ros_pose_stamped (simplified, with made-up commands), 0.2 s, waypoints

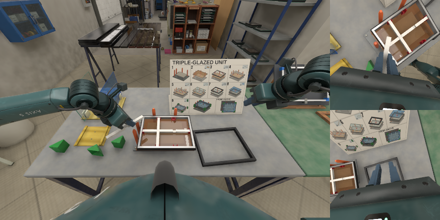R 449 -328 250, 53 1 -85, 1 -100 -1, 22. L 416 137 174, 29 -33 -90, -75 -67 0, 11. Base. Head 0 45. Camera 111 0 549, 71 0 -71, 0 -100 0
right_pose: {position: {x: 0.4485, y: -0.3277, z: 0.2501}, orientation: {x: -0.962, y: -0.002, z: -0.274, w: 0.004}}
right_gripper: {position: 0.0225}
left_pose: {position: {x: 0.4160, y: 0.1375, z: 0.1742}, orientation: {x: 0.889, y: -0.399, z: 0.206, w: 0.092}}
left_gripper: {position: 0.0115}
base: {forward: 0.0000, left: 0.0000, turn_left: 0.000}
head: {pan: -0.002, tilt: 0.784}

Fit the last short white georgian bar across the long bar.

right_pose: {position: {x: 0.4495, y: -0.3280, z: 0.2498}, orientation: {x: -0.962, y: -0.009, z: -0.273, w: 0.007}}
left_pose: {position: {x: 0.4259, y: 0.0974, z: 0.1742}, orientation: {x: 0.918, y: -0.324, z: 0.214, w: 0.076}}
left_gripper: {position: 0.0085}
base: {forward: 0.0001, left: 0.0003, turn_left: 0.000}
